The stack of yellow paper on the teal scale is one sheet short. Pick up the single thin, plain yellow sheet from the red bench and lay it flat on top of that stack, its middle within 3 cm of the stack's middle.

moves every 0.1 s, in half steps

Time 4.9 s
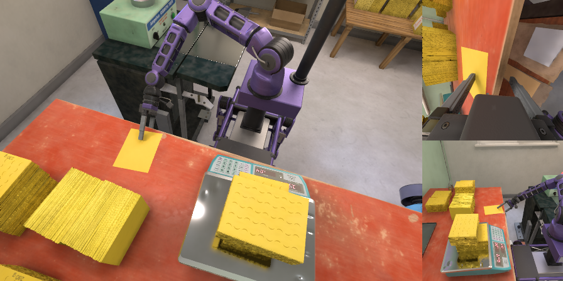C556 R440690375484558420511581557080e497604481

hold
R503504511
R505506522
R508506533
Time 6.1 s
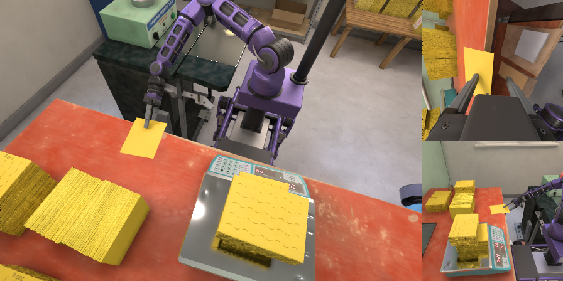C556 R443688389484558420511582557056e505601489

R499482490503500499483
R499476487
R498476492500500500485
R498476496
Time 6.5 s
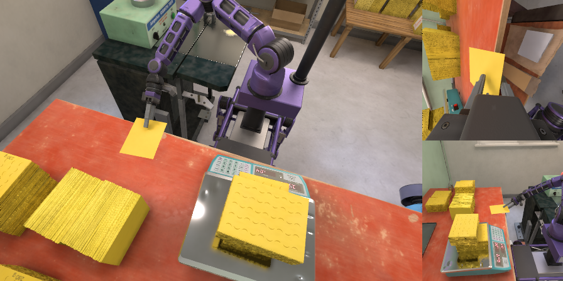C556 R442684387484559421511581558026e505597487

R501474503500500500486
R501476506
R501480506500500500488
R501486506
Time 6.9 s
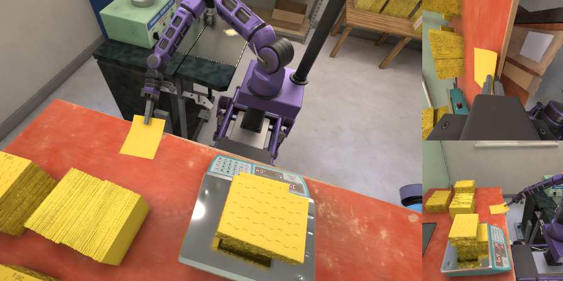C556 R442679387484559421512581558005e507593487

R502490504
R500490500
R499488497
R499482494
